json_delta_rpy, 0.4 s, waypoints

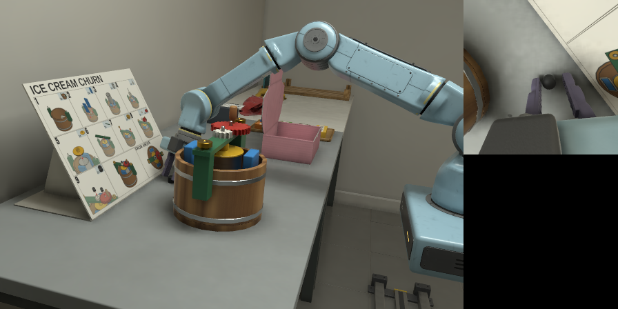R 748 38 22, 19 32 -93, 87 -50 0, 32. Base. Camera 320 1040 407, 26 -92 -28, -95 -29 7

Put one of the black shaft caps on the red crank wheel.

{"arm": {"position": {"x": 0.8, "y": -0.9, "z": -1.1}, "grip": 0.17}, "base": {"forward": 0.0, "left": 0.2, "turn_left": 0.0}}
